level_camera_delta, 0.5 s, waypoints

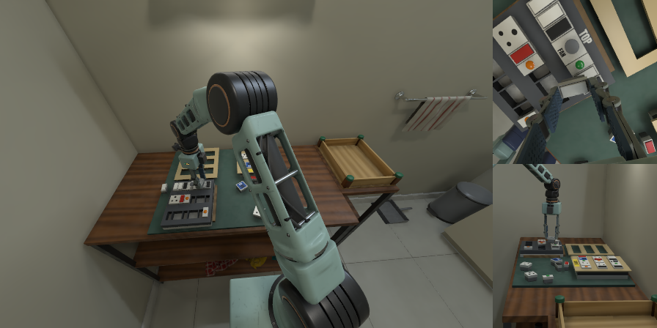R -211 582 487, 0 100 1, 20 -1 98, 43. Base. Camera 709, 0 70 71, 100 0 0

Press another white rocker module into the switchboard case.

R465507445499468500489 B500500500
